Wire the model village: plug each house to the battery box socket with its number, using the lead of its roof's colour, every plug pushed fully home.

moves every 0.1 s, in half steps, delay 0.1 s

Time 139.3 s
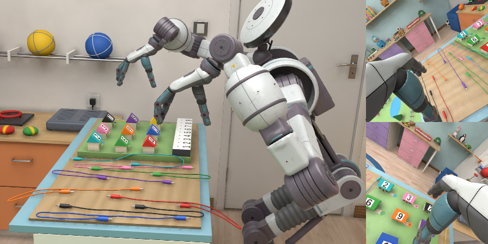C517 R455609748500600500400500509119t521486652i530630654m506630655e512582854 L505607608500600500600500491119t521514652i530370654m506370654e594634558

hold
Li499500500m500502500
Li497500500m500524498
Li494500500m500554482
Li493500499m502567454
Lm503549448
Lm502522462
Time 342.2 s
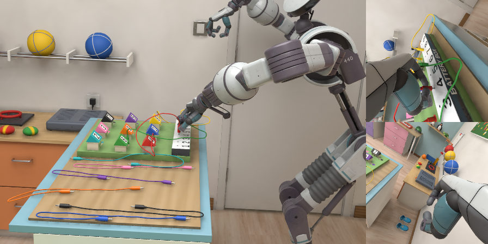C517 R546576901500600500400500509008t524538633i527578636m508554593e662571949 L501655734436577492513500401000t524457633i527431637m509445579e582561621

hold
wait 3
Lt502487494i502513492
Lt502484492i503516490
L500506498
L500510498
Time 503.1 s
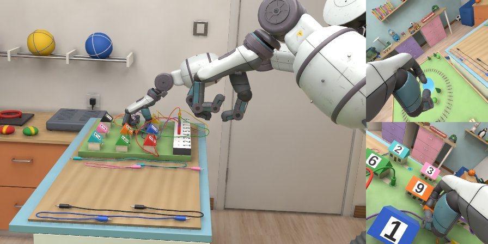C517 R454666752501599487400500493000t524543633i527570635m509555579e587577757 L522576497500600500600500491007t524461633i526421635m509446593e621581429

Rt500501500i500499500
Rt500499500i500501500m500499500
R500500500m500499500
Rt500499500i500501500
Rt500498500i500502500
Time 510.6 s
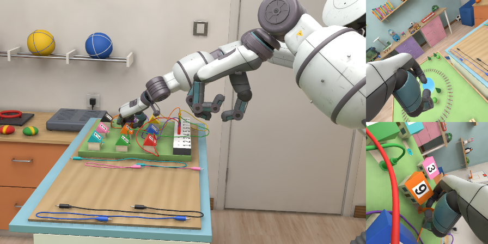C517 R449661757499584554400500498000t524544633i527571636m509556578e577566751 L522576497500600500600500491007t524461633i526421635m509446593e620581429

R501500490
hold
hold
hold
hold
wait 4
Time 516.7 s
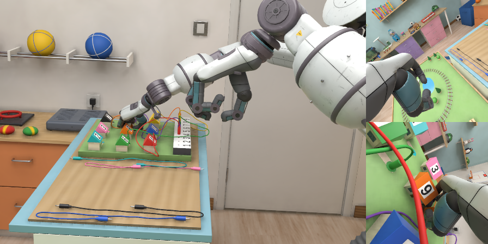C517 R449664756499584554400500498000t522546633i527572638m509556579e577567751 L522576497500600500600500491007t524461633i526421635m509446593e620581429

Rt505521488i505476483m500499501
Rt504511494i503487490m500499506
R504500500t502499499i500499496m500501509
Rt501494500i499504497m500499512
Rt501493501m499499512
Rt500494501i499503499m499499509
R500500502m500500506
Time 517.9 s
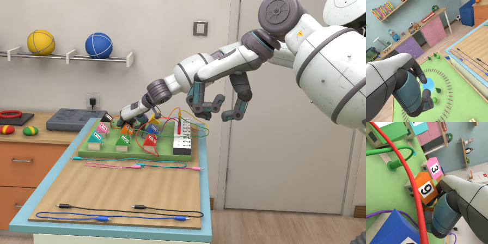C517 R450663756499584555400500498005t524540633i526576635m508554596e578567751 L522576497500600500600500491007t524461633i526421635m509446593e620581429

R497470506m500500499
R497464506
R498470502m500500498e502480500
Rm500500498e502488500
hold
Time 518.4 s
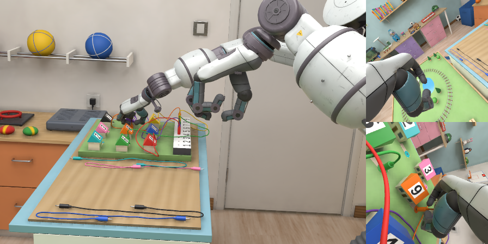C517 R449656757499584555400500498005t524540633i526576635m508555594e579563752 L522576497500600500600500491007t524461633i526421635m509446593e620581429

hold
hold
hold
hold
R497498508t500503500i500497500
R494498515t500505500i500496500
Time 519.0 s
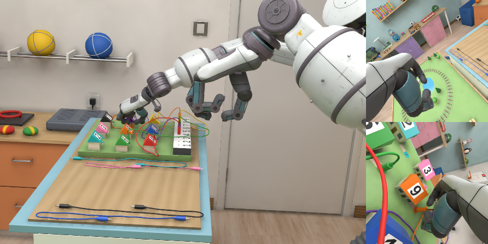C517 R449657757499584554400500498004t524540633i526576635m508555593e579564752 L522576497500600500600500491007t524461633i526421635m509446593e620581429

Ri500496500
R499502506t500504500i500496500
Rt500503500i500496500
Rt500503500i500496500
R500502500t500503500i500496500
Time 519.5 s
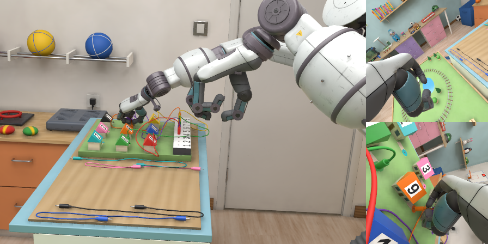C517 R449656759499584554400500498000t524547633i527570635m508555593e579564752 L522576497500600500600500491007t524461633i526421635m509446593e620581429

R500504500t500504500i500495500
R502510498t500504500
R502514496t500504500i500499500
R504520496t501505497i501494497m500500498
R504524498t503511494i502488494m500499496
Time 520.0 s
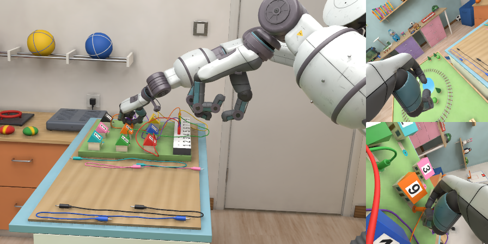C517 R449657758499584554400500498000t522549634i527568636m508555593e579565752 L522576497500600500600500491007t524461633i526421635m509446593e620581429

R504528500t504515491i503484490
R504530502m500500496
R504534504m500500496
R505532505i502484491m500500496
R505532505m500500496
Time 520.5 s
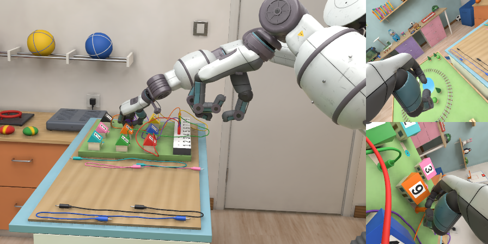C517 R449659757498584554400499498000t521548633i529568636m509554587e578566752 L522576497500600500600500491007t524461633i526421635m509446593e620581429

hold
Rm500500496
hold
Rm500500496
hold
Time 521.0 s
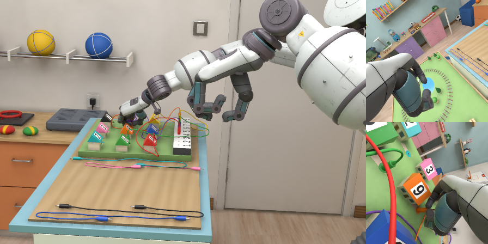C517 R449659757498584554400499498000t519548633i527568635m509554582e578566752 L523576497500600500600500491007t524461633i526421635m509446593e620581429

R505522509t507514493i503486493m500501499e496498498
R505510509t506504497i501497497m500500505
R505504509t504492499i499508499m500501509
Rt504488501i499512500m500501510
R504496504t502486501i498513501m500502506
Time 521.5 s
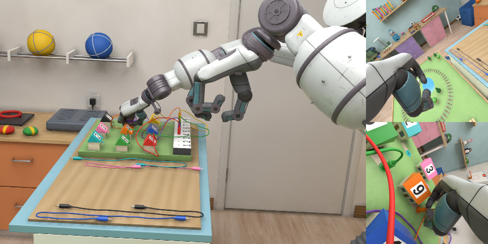C517 R450660758499584554400500498000t523545632i527571634m509555586e579565752 L522576497500600500600500491007t524461633i526421635m509446593e620581429

R502486498t501492501m500500503
R499474490t500498500i499502500m500499504
R500468486i500499500
R500458486t500503500i501496500m500499502
R501446494t501504499i501497499m500500499e508472503
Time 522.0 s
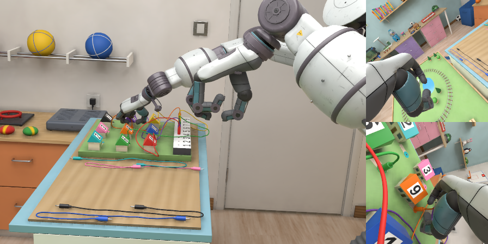C517 R450654756499584554400500498012t524536633i526581635m509554593e580563753 L522576497500600500600500491007t524461633i526421635m509446593e620581429

R495434491498502500500t500501500i500499500m500500499
R484424478t500500499i500498499
R471438454498500500500t501505498i501493498m500500497
R452460430498500500500t500501500i500499500m500500501e454480466
R441486415498500500500t500503499i500497499m500500499e436488448
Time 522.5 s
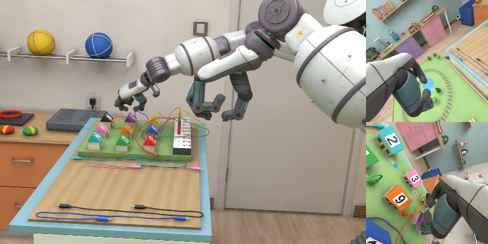C517 R446638750499585553400500498004t525540632i527575634m509554591e577556750 L522576497500600500600500491007t524461633i526421635m509446593e621581429

R434496406498500500500t499498502i499504502m500500502e428492443
R438500406496500500500e429500439
R438498406t500498501e429502435
R438500406496500500500i500501500e431504432
R438500406e434510430
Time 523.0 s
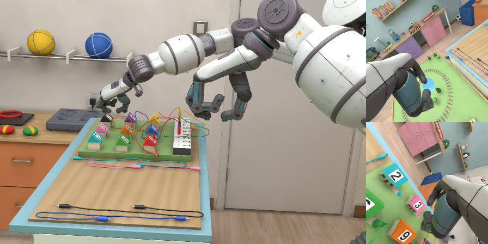C517 R430637726500586551400500499007t524539633i526578635m509554593e559555734 L522576497500600500600500491007t524461633i526421635m509446593e620581429

R438500406496500502500e436510428
R438504406e438514424
R438508408498500502500e441514419
R440516410498500502500e441522415
R445530419498500502500
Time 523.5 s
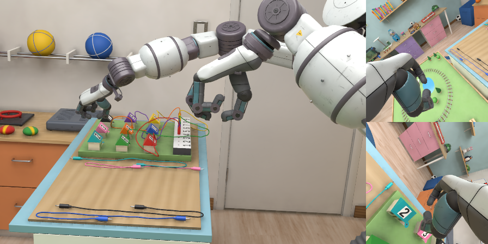C517 R415638703500588548400500499007t524539633i526578635m509554593e543559714 L522576497500600500600500491007t524461633i526421635m509446593e620581429

R454548430
R466558450
R479560469
R489556487e489532475
R495546493e494522483
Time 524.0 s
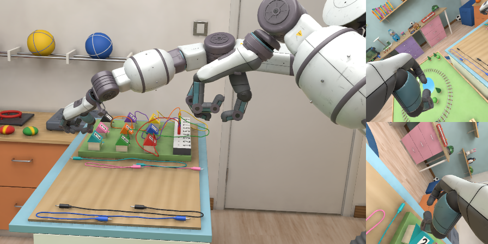C517 R406651689500588547400500499007t524539633i526578635m509554593e536570700 L522576497500600500600500491007t524461633i526421635m509446593e620581429

R498530498
hold
R500504500498500500500
R500500500
hold
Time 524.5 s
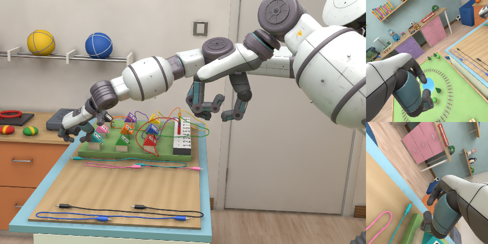C517 R405656688500588547400500499007t524539633i526578635m509554593e535572699 L522576497500600500600500491007t524461633i526421635m509446593e620581429

R500502498
R501510490
R500520480
R501532472
R501542472
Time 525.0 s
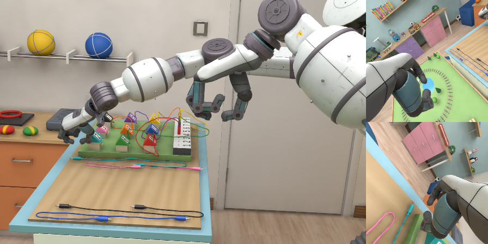C517 R405659686500588547400500499007t524539633i526578635m509554593e534574697 L522576497500600500600500491007t524461633i526421635m509446593e620581429

R501548490
R501550510500498500500
R499546522e500522496
R499538522
R500526514
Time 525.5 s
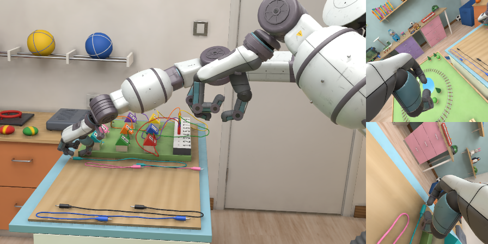C517 R405670686499588547400500499007t524539633i526578634m509554593e534580694 L522576497500600500600500491007t524461633i526421635m509446593e620581429

R503526512
R500524500i499502502
R501522488i499502503
R501520476i499503504
R500516470t501501501
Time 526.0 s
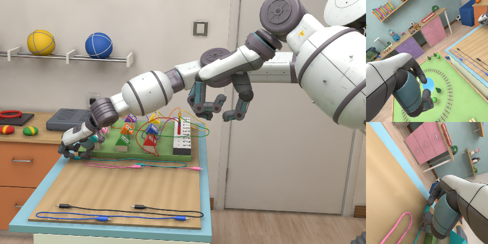C517 R406672684499589546400500498007t523538633i527577634m509554593e534581693 L523576497500600500600500491007t524461633i526421635m509446593e620581429

R500510468
R501508460
R501508458
R500506462
R500494480e497488492
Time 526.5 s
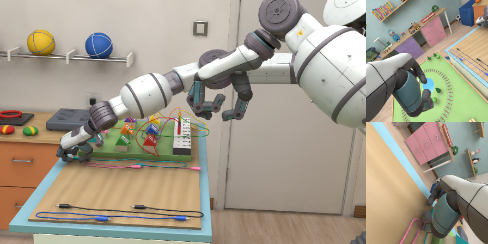C517 R405673677499588547400499499008t524539634i526579636m509554593e532582689 L522576497500600500600500491007t524461633i526421635m509446593e620581429

R500478496
R501458510i500499500
R502444514i500499499
R500442516
R499448512i500499499
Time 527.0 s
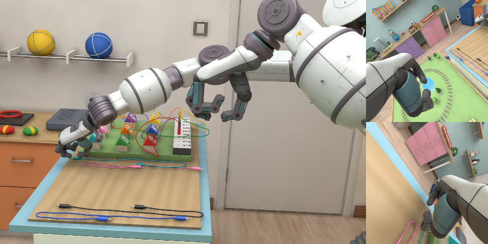C517 R406664677499588547400500499007t524539634i526579636m509554593e533575693 L522576497500600500600500491007t524461633i526421635m509446593e620581429

R499470508
hold
hold
R500476498e502478502
R500450500500502500500e502464504
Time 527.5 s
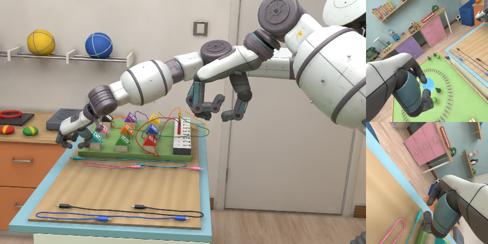C517 R406659678500588547400500499007t524539634i526578636m509554593e534572694 L522576497500600500600500491007t524461633i526421635m509446593e620581429

R500420502e505452511
R501424506500504500500e505460511
R499460522
R498516538500504500500
R497552546
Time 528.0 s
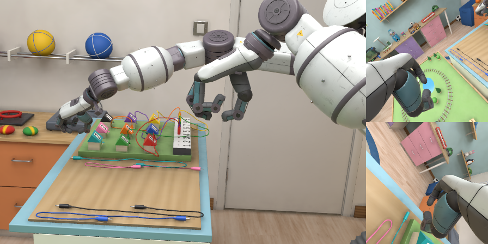C517 R406645681500588547400499501007t524539634i526578636m509554593e535566697 L522576497500600500600500491007t524461633i526421635m509446593e620581429

R498556538
R499546526
R502534518
R499516510
hold
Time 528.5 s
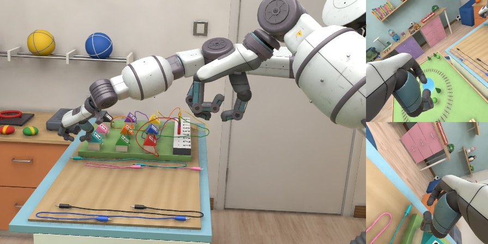C517 R405656688500588547400500502007t524539634i526578636m509554593e535572699 L522576497500600500600500491007t524461633i526421635m509446593e620581429

hold
hold
hold
R501510490
R502520480500500498500e494504483
R501536472e493512475
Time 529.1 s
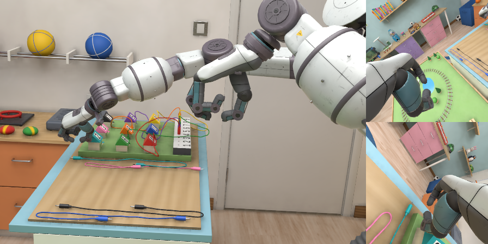C517 R405657688500588547400500502007t524539634i526578636m509554593e535573697 L522576497500600500600500491007t524461633i526421635m509446593e620581429

R501540474
R501550492
R501550512
R501544524
R500534520
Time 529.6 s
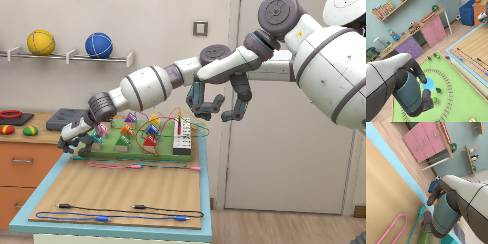C517 R405669685501588547400501502007t524539634i526578636m509554593e534580694 L522576497500600500600500491007t524461633i526421635m509446593e620581429

R500526514
R503524508
R502524500i499502502
R501522488i499503503
R501520476e494502481
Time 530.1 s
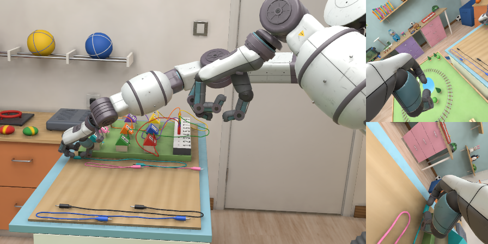C517 R405671686500588547400500501007t523538633i527577634m509554593e534582693 L523576497500600500600500491007t524461633i526421635m509446593e620581429

R500516470t501500500
R498506466
R499508458
R499508460
R500506466
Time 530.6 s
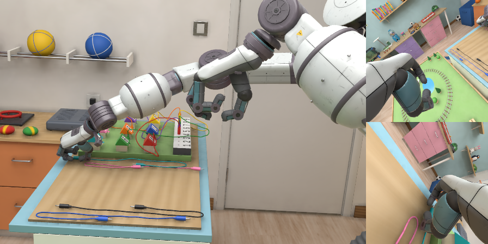C517 R405673679501588547400500502008t524538633i526579636m509554593e532582688 L522576497500600500600500491007t524461633i526421635m509446593e620581429

R500494480
R501478494
R499456508e502464514
R501442512i500499499e504458521
R500438514
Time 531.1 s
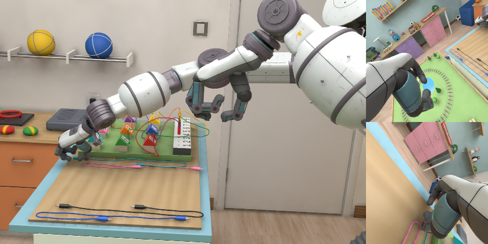C517 R405667677501588547400500502008t524538633i526579636m509554593e532577690 L522576497500600500600500491007t524461633i526421635m509446593e620581429

R503450512
R499470508
R500490502
hold
hold
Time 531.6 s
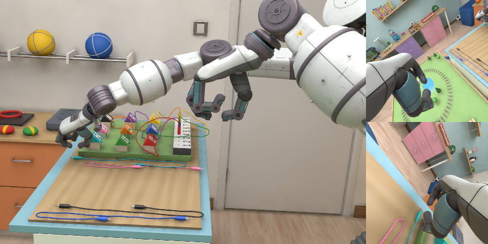C517 R405659679501588547400500502008t524538633i526579636m509554593e533573693 L522576497500600500600500491007t524461633i526421635m509446593e620581429

hold
R500476500
R500450500500502500500
R500424502e503458510
R501426506500504500500e505456509
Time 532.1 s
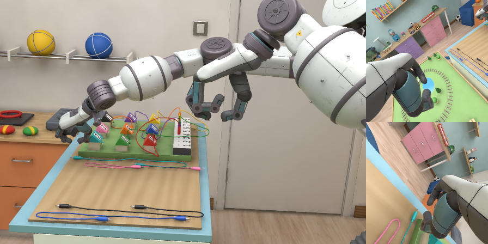C517 R406650679501588547400500502008t524538633i526579636m509554593e534569695 L522576497500600500600500491007t524461633i526421635m509446593e620581429

R499462522e505478511
R500514538500504500500e505506511
R501550544
R498552536
R501546524
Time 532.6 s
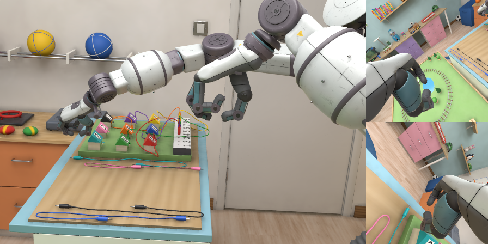C517 R405652687502588547400500505008t524538633i526579636m509554593e535569697 L522576497500600500600500491007t524461633i526421635m509446593e620581429

R502534516
R501518510
hold
hold
hold
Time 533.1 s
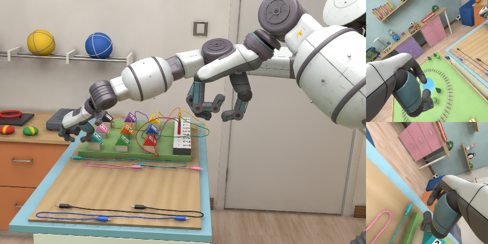C517 R406656689502588547400500505008t524538633i526579636m509554593e535572697 L522576497500600500600500491007t524461633i526421635m509446593e620581429

R499510490
R500520480
R499536472
R499542476
R499550492e496524481
R501550512
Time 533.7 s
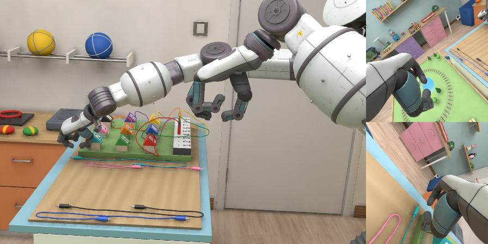C517 R405664684502588547400500505008t524538633i526579636m509554593e533577693 L522576497500600500600500491007t524461633i526421635m509446593e620581429

R501542524
R502536520
R500526514
R503524510
R502522500
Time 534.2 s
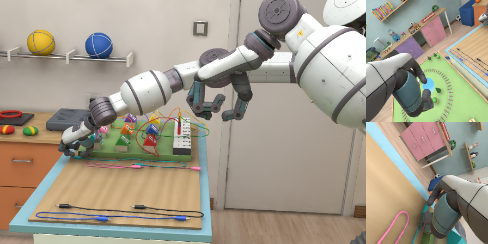C517 R405671687501588547400499505008t524538633i527577633m509554593e534582693 L523576497500600500600500491007t524461633i526421635m509446593e621581429

R501522488i499502502
R499520478t501503499i500499501m500500498
R500516470t501506498i500496500m500499496
R498512466500500498500t502507498i501495499
R498504464t500498501i499502502m500500502e491498475
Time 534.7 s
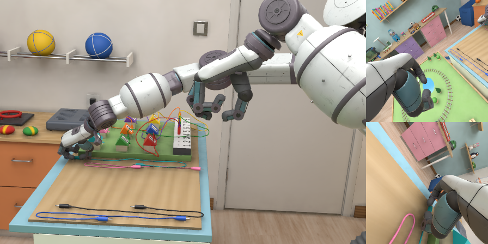C517 R405673683502588547400500505003t524541632i527575634m509554590e533583690 L522576497500600500600500491007t524461633i526421635m509446593e620581429

R498504462i499505503m500500503e491496473
R498500464i499506503
R498492480i499505502m500501501
R498476496
R501456510
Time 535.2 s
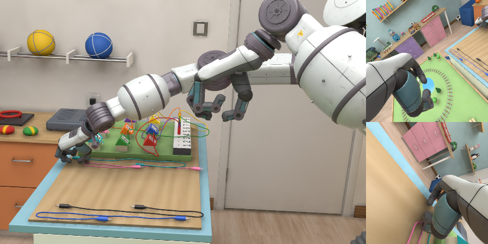C517 R405672676502588547400500505008t524538633i526580636m509554593e531581686 L522576497500600500600500491007t524461633i526421635m509446593e620581429

R502442514i500499499
R502440514i500498499
R501450512
R499470508
R500490502i500499500
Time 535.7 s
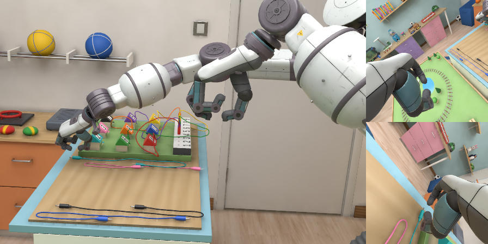C517 R405659679502588547400500505008t524538633i526579635m509555593e533574692 L522576497500600500600500491007t524461633i526421635m509446593e620581429

hold
hold
hold
R500476500e500482502
R500452500500502500500e502464504
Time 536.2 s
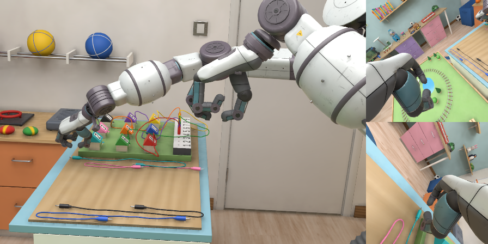C517 R405658679502588547400500505008t524538633i526578635m509555593e533573692 L522576497500600500600500491007t524461633i526421635m509446593e620581429

R498424502
R501426506500504500500
R499460522500504500500
R500514538500504498500
R497550540
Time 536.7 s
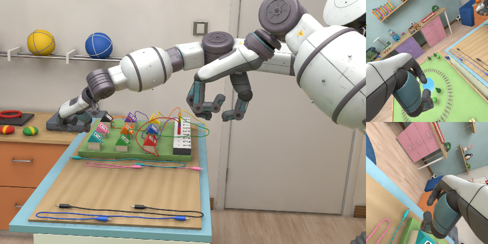C517 R406646683504588547400500507008t524538633i526578635m509555593e534567695 L522576497500600500600500491007t524461633i526421635m509446593e620581429

R496554534500502500500e500526500
R497546524
R500530516
R501518508
hold
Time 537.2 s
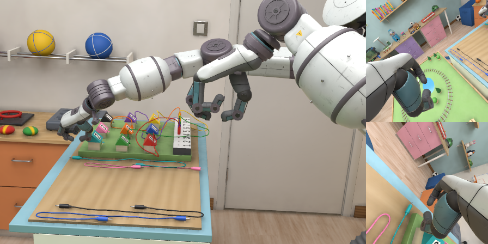C517 R405656689504588547400500508008t524538633i526578635m509555593e534573695 L522576497500600500600500491007t524461633i526421635m509446593e620581429

hold
hold
hold
R501510490
R500520480
R499536472
